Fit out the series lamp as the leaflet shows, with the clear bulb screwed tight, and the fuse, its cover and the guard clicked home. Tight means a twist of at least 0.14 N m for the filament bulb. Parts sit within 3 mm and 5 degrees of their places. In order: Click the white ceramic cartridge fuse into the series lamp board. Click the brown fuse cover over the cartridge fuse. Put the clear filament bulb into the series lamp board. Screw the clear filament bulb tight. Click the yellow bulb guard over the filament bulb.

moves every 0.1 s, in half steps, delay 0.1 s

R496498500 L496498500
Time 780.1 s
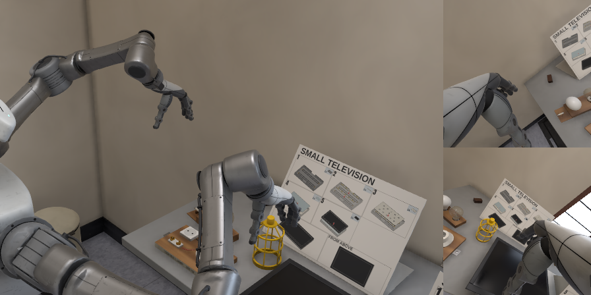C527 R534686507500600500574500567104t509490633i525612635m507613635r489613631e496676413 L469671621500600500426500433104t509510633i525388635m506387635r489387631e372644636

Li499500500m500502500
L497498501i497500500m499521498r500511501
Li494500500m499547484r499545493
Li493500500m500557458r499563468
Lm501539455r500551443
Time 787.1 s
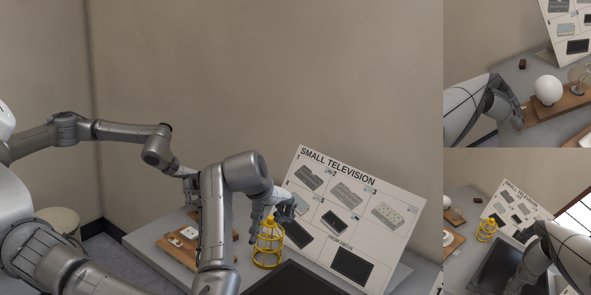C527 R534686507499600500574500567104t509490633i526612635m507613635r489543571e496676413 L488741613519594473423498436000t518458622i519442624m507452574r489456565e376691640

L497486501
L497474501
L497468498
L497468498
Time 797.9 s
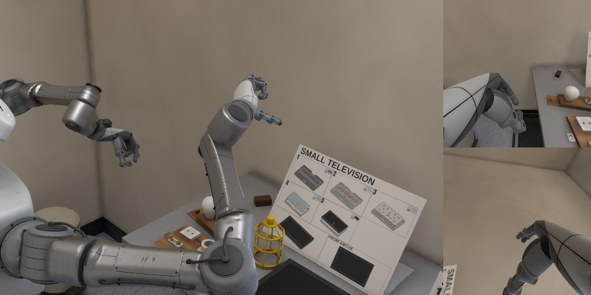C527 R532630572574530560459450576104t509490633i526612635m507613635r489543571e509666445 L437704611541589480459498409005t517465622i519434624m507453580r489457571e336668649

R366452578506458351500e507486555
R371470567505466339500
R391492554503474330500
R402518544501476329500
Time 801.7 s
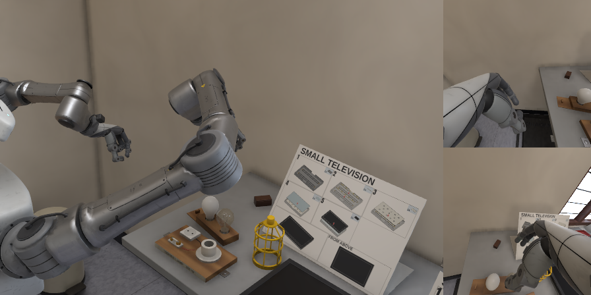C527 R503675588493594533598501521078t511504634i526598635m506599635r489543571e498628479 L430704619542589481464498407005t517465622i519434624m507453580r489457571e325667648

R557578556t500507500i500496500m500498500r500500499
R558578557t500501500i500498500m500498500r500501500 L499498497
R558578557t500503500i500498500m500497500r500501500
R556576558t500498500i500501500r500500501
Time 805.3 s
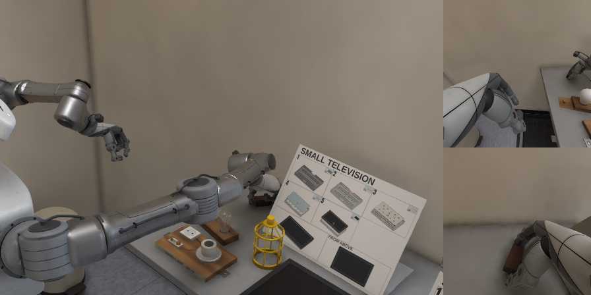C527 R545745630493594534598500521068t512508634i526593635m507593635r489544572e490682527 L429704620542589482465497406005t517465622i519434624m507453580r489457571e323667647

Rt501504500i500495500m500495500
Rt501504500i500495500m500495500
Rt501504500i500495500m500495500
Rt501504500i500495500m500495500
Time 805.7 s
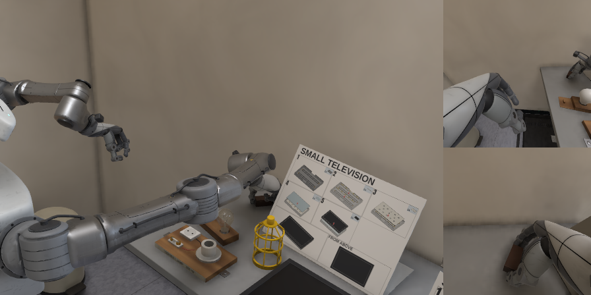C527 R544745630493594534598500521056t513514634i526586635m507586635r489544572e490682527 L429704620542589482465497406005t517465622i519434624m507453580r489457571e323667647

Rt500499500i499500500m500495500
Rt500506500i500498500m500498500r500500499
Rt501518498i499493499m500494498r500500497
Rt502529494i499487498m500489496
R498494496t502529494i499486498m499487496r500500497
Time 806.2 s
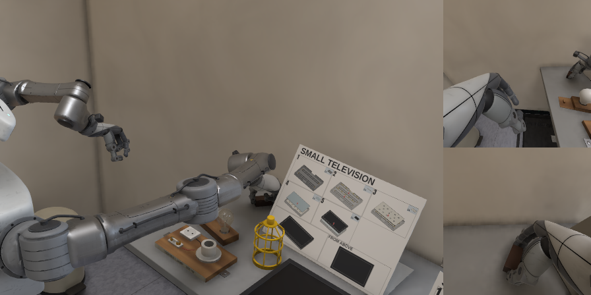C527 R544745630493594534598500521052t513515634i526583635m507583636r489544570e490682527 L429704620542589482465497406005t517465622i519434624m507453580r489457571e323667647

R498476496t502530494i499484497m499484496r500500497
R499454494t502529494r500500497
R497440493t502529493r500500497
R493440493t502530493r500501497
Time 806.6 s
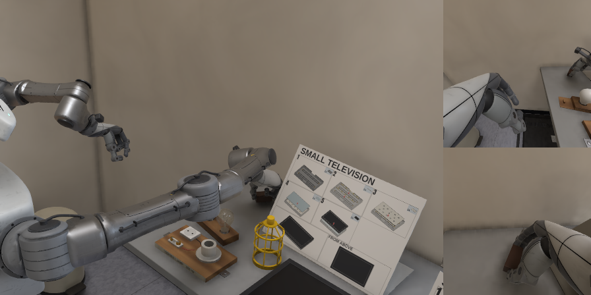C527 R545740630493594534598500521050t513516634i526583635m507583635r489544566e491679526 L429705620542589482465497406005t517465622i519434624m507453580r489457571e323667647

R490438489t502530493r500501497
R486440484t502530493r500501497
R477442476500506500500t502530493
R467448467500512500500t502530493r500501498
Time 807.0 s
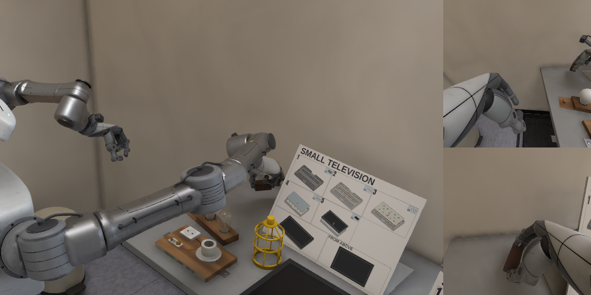C527 R543728628493594534598500520050t513516634i526583635m507583635r489545562e494671523 L429705620542589482465497406005t517465622i519434624m507453580r489457571e323667647

R448454452499522502500t502530493
R430460435499530502500t502530493r500501499
R419470426497534501500t502530493
R415476421497534501500t502530493
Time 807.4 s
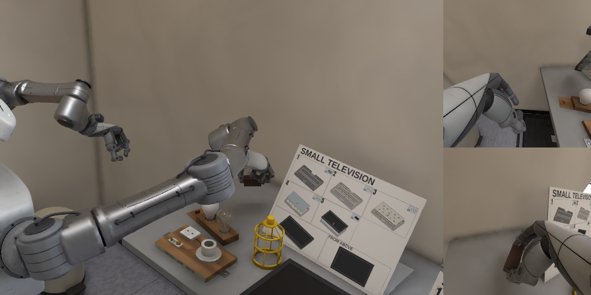C527 R531719617500593536600499503050t513517634i526583635m507583635r489546560e497657514 L429704620542589481465497407005t517465622i519434624m507453580r489457571e323667647

R415482421496532502500t502530493
R415482421496532502500t502530493 L501498498
R415484421496534502500t502530493e487456494
R414482423496534502500t502530493
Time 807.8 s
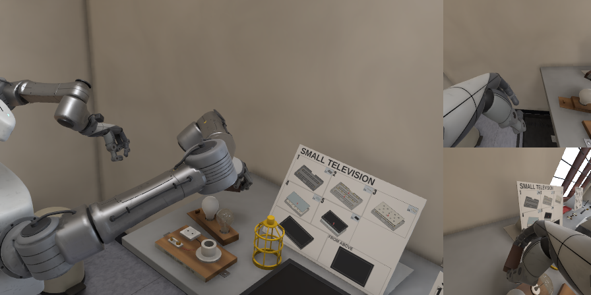C527 R514715602508593535598500479050t513517634i526583635m507583635r489546560e498646507 L429704620542589481465497407005t517465622i519434624m507453580r489457571e323667647

R416482424496534502500t502530493
R414484423496534502500t502530493
R414484423496534502500t502530493
R416488424497534501500t502530493
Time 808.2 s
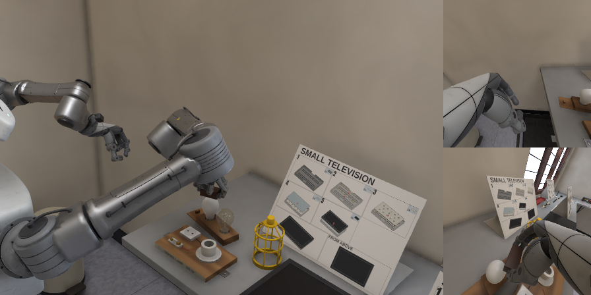C527 R497711586515593532590500456050t513517634i526583635m507583635r489546560e495638506 L429704620542589481465497407005t517465622i519434624m507453580r489457571e323667647

R420500429497536501500t502530493e478478524
R427512436496536502500t502530493e470476531
R444522450496530502500t502530493e470480531
R460528462498520503500t502530493e475488527
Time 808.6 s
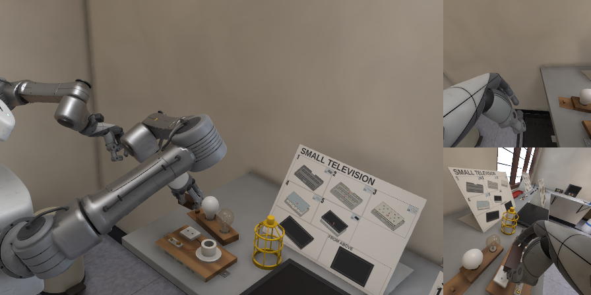C527 R481712572523594527577500436050t513517634i526583635m507583635r489546560e490632509 L429704620542589482465497406005t517465622i519434624m507453580r489457571e323667647

R474530474499512502500t502530493e486500522
R480532480t502530493e495510518
R485536483t502530493
R485538486t502530493
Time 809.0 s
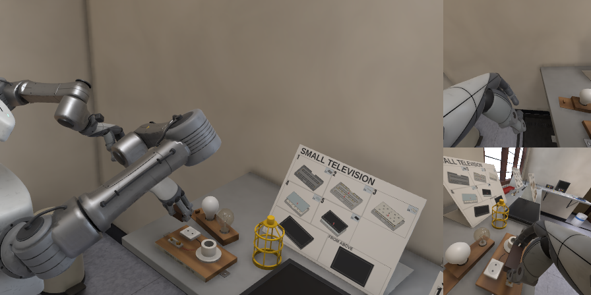C527 R476719567525594525572500430050t513517634i526583635m507583635r489546560e487631513 L429704620542589482465497406005t517465622i519434624m507453580r489457571e323667647

R490538489499500502500t502530493i498484497
R494538491t502530493
R495540492t502530493m500485496
R494540494t502530493
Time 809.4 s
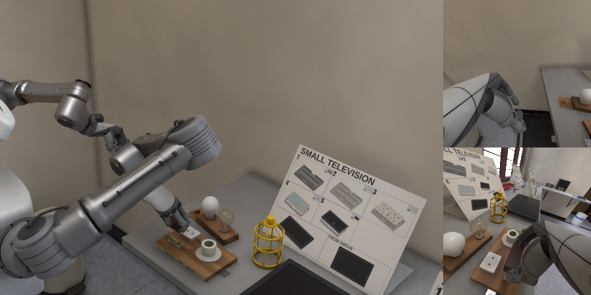C527 R474727566524594525572500430050t513517634i525583635m507583635r489546560e488636516 L429704620542589482465497406005t517465622i519434624m507453580r489457571e323667647

R498536496t502530493
R499532497t502530493
R499520497t502530493
Rt502530493
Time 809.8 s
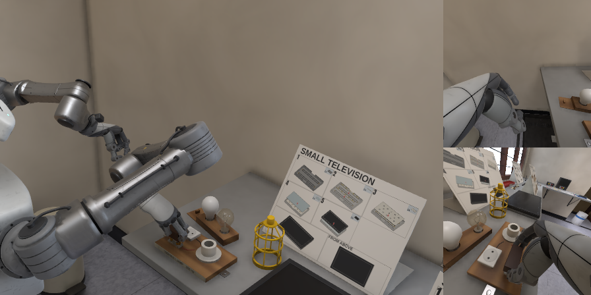C527 R474734565524594524572500430050t513517634i526583635m507583635r489546560e488641519 L429704620542589482465497406005t517465622i519434624m507453580r489457571e323667647

Rt502530493
R500498496t502530493
Rt502530493
Rt502530493
R501500498t502530493
Rt502530493
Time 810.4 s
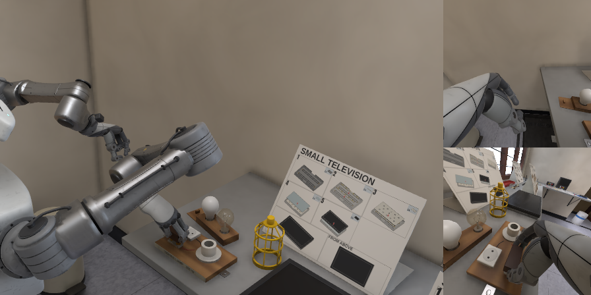C527 R474735565524594525572500430050t513517634i526583635m507583635r489546560e488642520 L429704620542589482465497406005t517465622i519434624m507453580r489457571e323667647

R501500498t502530493
Rt502530493
Rt502530493
Rt502530493
R499504497t502530493
R498516496501502498500t502530493
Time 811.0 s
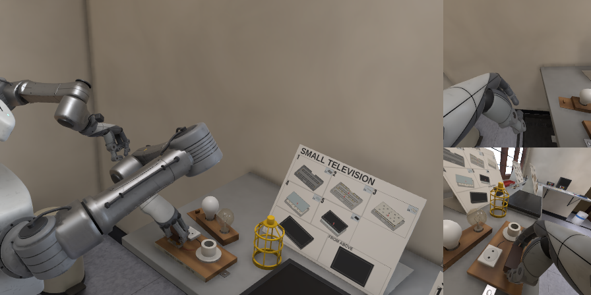C527 R474735566524594525572500430050t513517634i526583635m507583635r489546560e488642520 L429704620542589482465497406005t517465622i519434624m507453580r489457571e323667647

R498524496t502530493
R499528497t502530493
R498528499t502530493
R499530497t502529494
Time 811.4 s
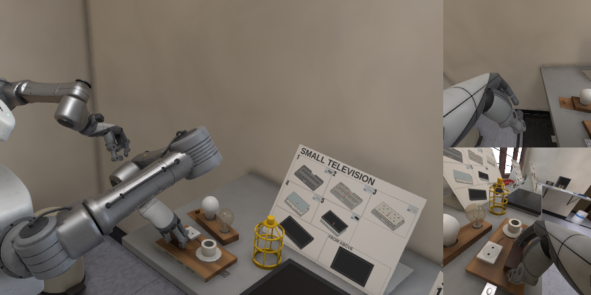C527 R474740565525594525571500430050t513517634i526583635m507583635r489546560e488645522 L429704620542589482465497406005t517465622i519434624m507453580r489457571e323667647

R499534497t502529494i499484497
Rt502530494
R501516498t502530494
R502508497t502529494
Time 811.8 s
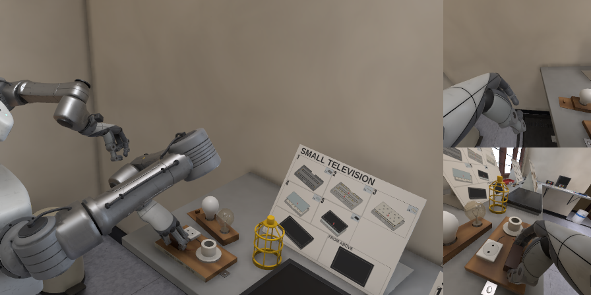C527 R474742566525593525571500429050t513517634i527583635m508583635r489546560e488647523 L428704620542589482465498406005t517465622i519434624m507453580r489457571e323667648

R502502497t502530494
R501494498t502530494
R499492497t502530494
Rt502530493
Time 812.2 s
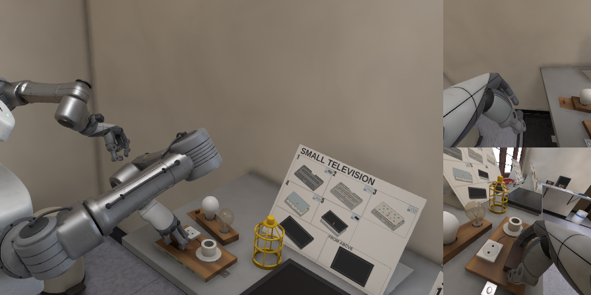C527 R474741566525594525571500430050t513516634i526582635m508583635r489546560e489647522 L429705620542589482465497406005t517465622i519434624m507453580r489457571e323667647

R499494497t502530493
Rt502530494
Rt502530494
Rt501516498i499493499m499492498
R499496497t500500499i501500500m500499500
R499498497t500499500i500501500m500501500
hold
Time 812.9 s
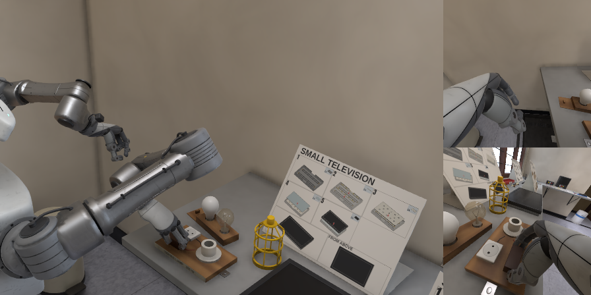C527 R474741566525594525571500430051t513515634i526583635m507583635r489546560e489646522 L429704620542589482465497406005t517465622i519434624m507453580r489457571e323667647

Ri500501500m500501500
Rt500499500i500501500m500501500
R499486497t499496500i500505500m500505500r500500501
R499466497t499493500i500508500m500508500r500498505
R504450498t499492500i500510500m500510500r500499506
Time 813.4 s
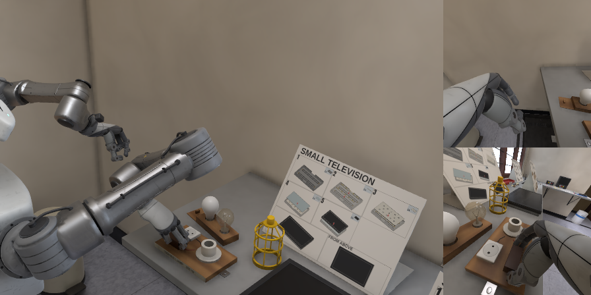C527 R474740566525594525571500430057t512512634i526586635m507586636r489546561e488646522 L429704620542589482465497406005t517465622i519434624m507453580r489457571e323667647

R509446501500498500500i500507500r500499506
R518450505497492501500t500498500m499504500r500499506
R531460511492480502500
R544466517488472504500
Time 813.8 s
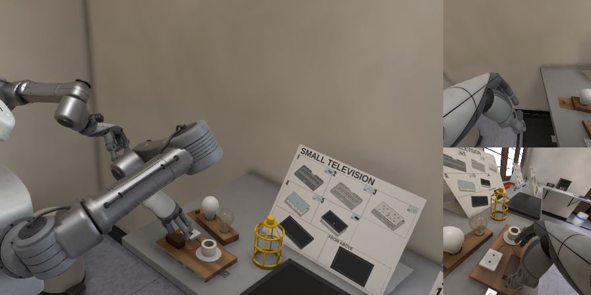C527 R476730566524594525573499432075t511505634i526596635m507596636r489544568e489639517 L429704620542589482465497406005t517465622i519434624m507453580r489457571e323667647

R552470522487468506500r500500501
R557472523487466506500e511482464
R560472525487464506500
R559472524485464505500
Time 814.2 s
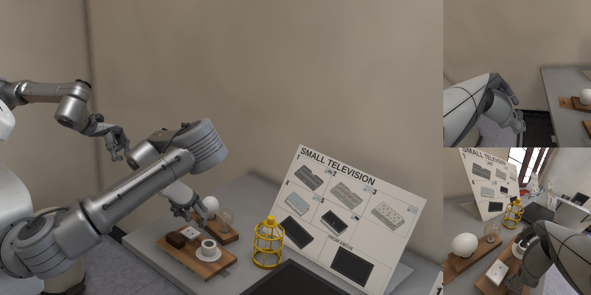C527 R484724570516597520584497447075t511505634i526596635m507597636r489544571e491634510 L429704620542589482465497406005t517465622i519434624m507453580r489457571e323667647

R559472524485464505500
R559472524487466506500
R560472525487466506500
R557476525487466506500
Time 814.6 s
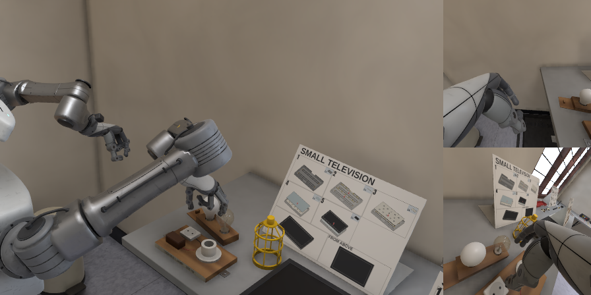C527 R498718576507599511596497473075t511505634i526596635m507597636r489544571e494633503 L429704620542589482465497406005t517465622i519434624m507453580r489457571e323667647

R552480522487466506500
R543492518490472505500
R533508512493480503500
R519524508497488501500
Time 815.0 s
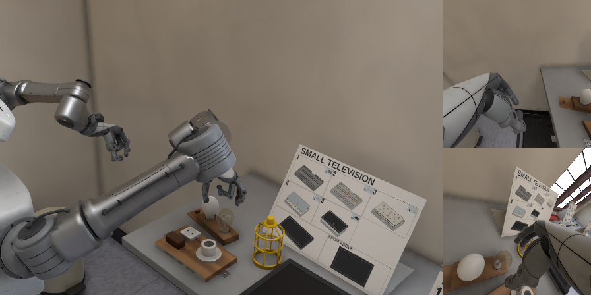C527 R509715581500600501600500496075t511505634i526596635m507597636r489544571e496634500 L429704620542589482465497406005t517465622i519434624m507453580r489457571e323667647

R508534503
R501532498
hold
hold
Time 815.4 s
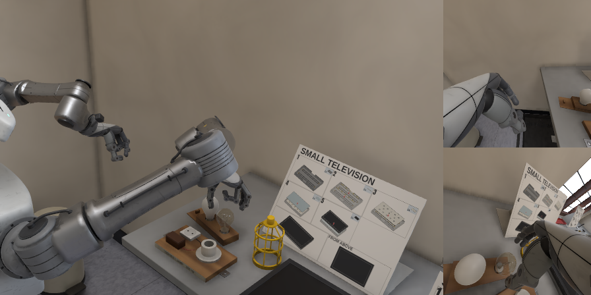C527 R511720582500600500600500502075t511505634i526596635m507597636r489544571e497638501 L429704620542589482465497406005t517465622i519434624m507453580r489457571e323667647

hold
hold
R498520499
R498542499
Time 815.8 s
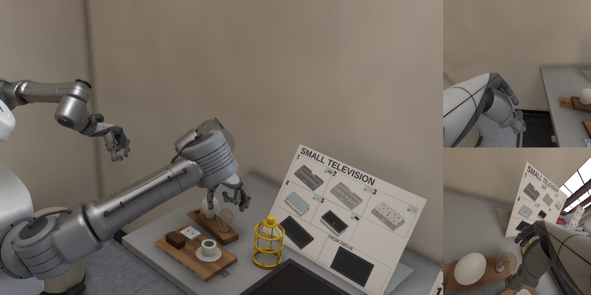C527 R511721582500600500600500502075t511505634i526596635m507597636r489544571e497638501 L429704620542589482465497406005t517465622i519434624m507453580r489457571e323667647

R499550497
R500542496
R498526496
hold
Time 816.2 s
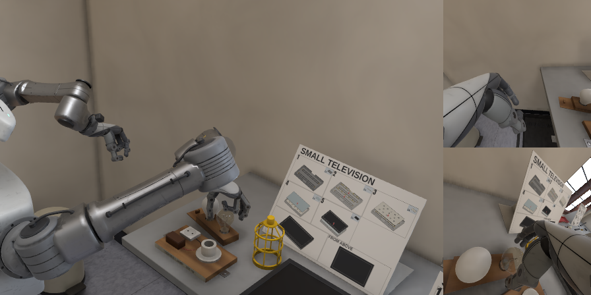C527 R511730582500600500600500502075t511505634i526596635m507597636r489544571e498642503 L429704620542589482465497406005t517465622i519434624m507453580r489457571e323667647

hold
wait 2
Rt500501500i500497500m500498500
Rt501505500i500494500m500495500
hold
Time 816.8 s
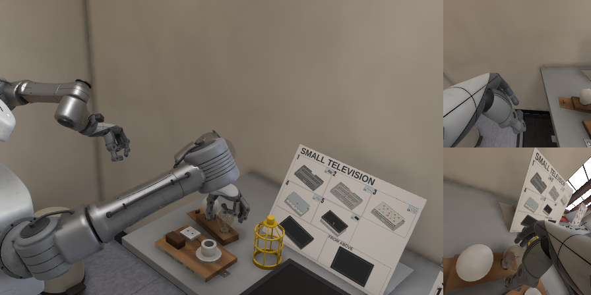C527 R511731582500600500600500502074t511505634i526595635m507596636r489544571e498643503 L429704620542589482465497406005t517465622i519434624m507453580r489457571e323667647

Rt501504500i500494500m500495500
Rt501504500i500495500m500495500
Rt501504500i500495500m500495500
Rt501504500i500495500m500495499
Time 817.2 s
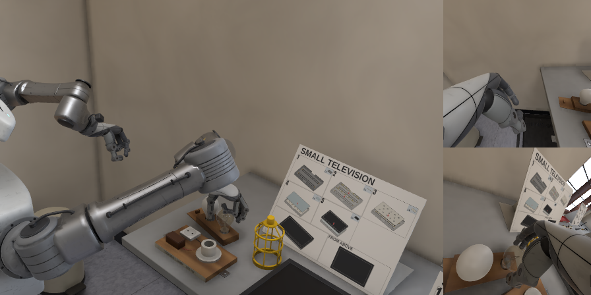C527 R511731582500600500600500502060t512512634i526587635m506589636r489544571e498643503 L429704620542589482465497406005t517465622i519434624m507453580r489457571e323667647

Rt501504500i500495500m500494499
Rt501504500i500495500m500495500
Rt501504500i500495500m500496500
Rt500499500i499500500m500496500
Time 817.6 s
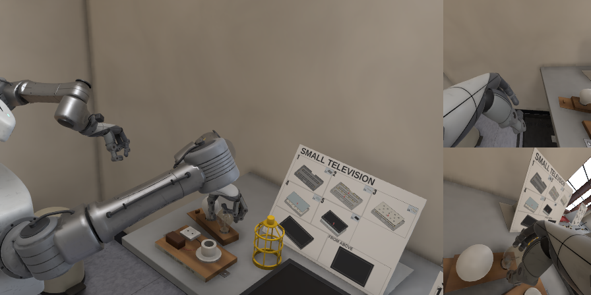C527 R511731582500600500600500502050t513516634i526581635m506582635r489544571e498643503 L429704620542589482465497406005t517465622i519434624m507453580r489457571e323667647

Rm500495500
Rt500504500i499498500m500499500
Rt501513499i500494499m500498499r500500498
Rt502519497i500491498m500495498r500500497
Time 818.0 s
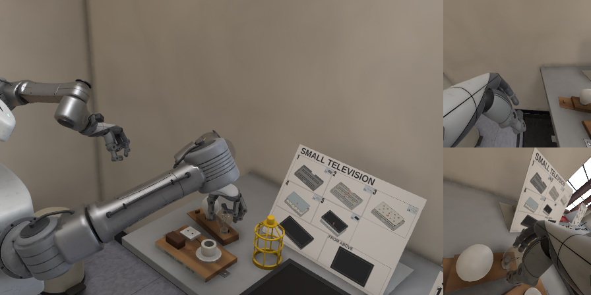C527 R511731582500600500600500502049t513515634i525581635m506580635r489544571e498643503 L429704620542589482465497406005t517465622i519434624m507453580r489457571e323667647

Rt501519497m500493498r500500497
R499494497t501518497i499490499m500491498r500500497
R499476497t501517498r500500497e496488500
R499456497t501517498r500500497e493476496
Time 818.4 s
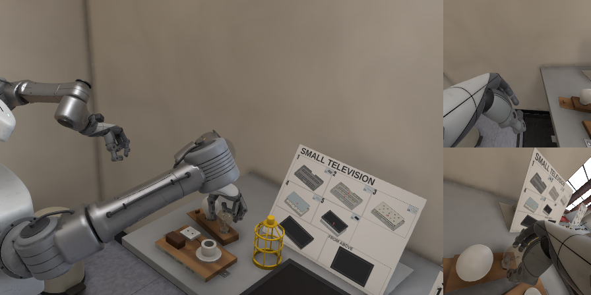C527 R511731582500600500600500502047t513518634i526580635m507580635r489544567e498643503 L429704620542589482465497406005t517465622i519434624m507453580r489457571e323667647

R498446492t501518497r500501497
R495446485500498500500t501519497m500492498r500501497
R492454476500486500500t501519497r500501497
R487464468500474500500t501519497
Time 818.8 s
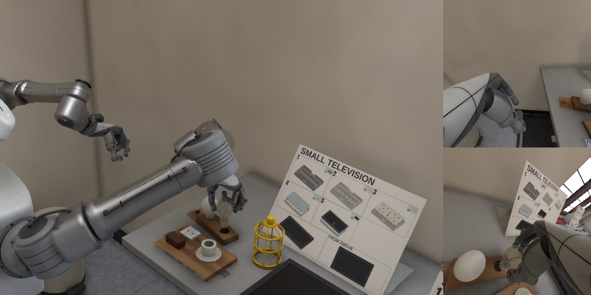C527 R511720580500600500600500503047t513517634i526580636m507580635r489545563e497637500 L429704620542589482465497406005t517465622i519434624m507453580r489457571e323667647

R483472456500466500500t501518497r500501498
R479476448499464502500t502518497
R478478445499462502500t502519497r500501499
R478478445500462500500t502518497
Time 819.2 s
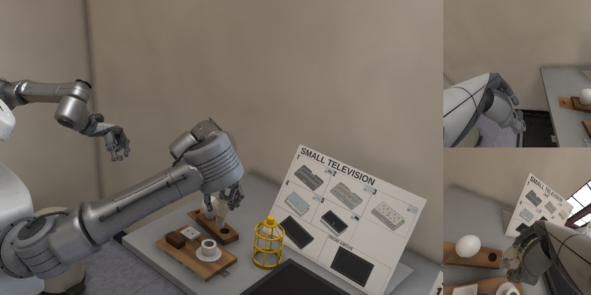C527 R507715572500600500596500527047t513517634i526580636m507580635r489546561e499632487 L429704620542589481465497407005t517465622i519434624m507453580r489457571e323667647

R477478444500462500500t502518497
R478478445499462502500t502518497
R479482451499464502500t502518497
R482490458501466503500t502518497
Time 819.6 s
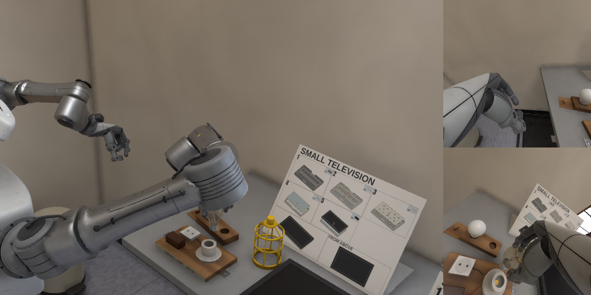C527 R502711561501600500585500553046t513517634i526580636m507580635r489546560e500630469 L429704620542589481465497407005t517465622i519434624m507453580r489457571e323667647

R486502467501476503500t502518497
R492514476499486502500t502518497e502506475
R494526487500494500500t502518497
R494530494t502518497
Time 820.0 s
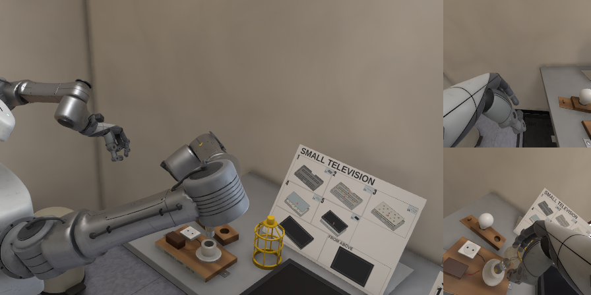C527 R500712555500600500576500565046t513517634i526580636m507580635r489546560e501632458 L429704620542589482465497406005t517465622i519434624m507453580r489457571e323667647

R498520496t502518497i498490498
hold
hold
R498498499
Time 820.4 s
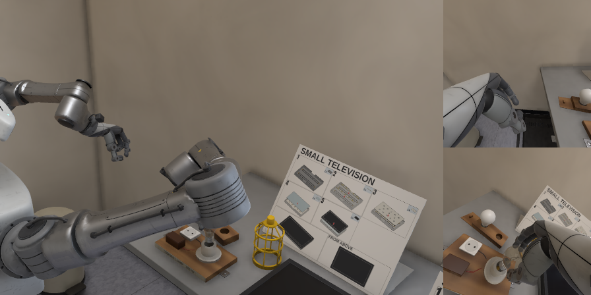C527 R500716554500600500576500565047t513517634i525580636m507580635r489546560e501633458 L429704620542589482465497406005t517465622i519434624m507453580r489457571e323667647

hold
hold
R497498501
hold
hold
